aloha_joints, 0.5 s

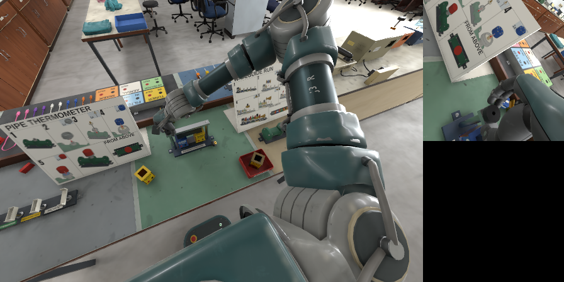R joints 110 30 -131 112 -127 33 -111, 525 -8 165, 0 -1 -100, 81 58 0, 35, tips 15 22 124, 23 72 125, 7 72 125, -10 40 66, -21 39 59. Torso joints 800. Base. Head -24 57. Camera 118 -33 657, 49 -22 -84, -41 -91 0
[1.921, 0.526, -2.293, 1.947, -2.212, 0.574, -1.930, 0.36, 0.015, 0.022, 0.124, 0.023, 0.072, 0.125, 0.007, 0.072, 0.125, -0.010, 0.040, 0.066, -0.021, 0.039, 0.059, 0.800, 0.000, 0.000, 0.000, -0.420, 1.001]

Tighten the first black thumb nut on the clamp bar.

[2.043, 0.442, -2.486, 1.874, -1.919, 0.227, -2.336, 0.36, 0.015, 0.021, 0.124, 0.023, 0.072, 0.125, 0.007, 0.072, 0.125, -0.010, 0.040, 0.066, -0.021, 0.039, 0.058, 0.800, 0.000, 0.000, 0.000, -0.419, 1.000]
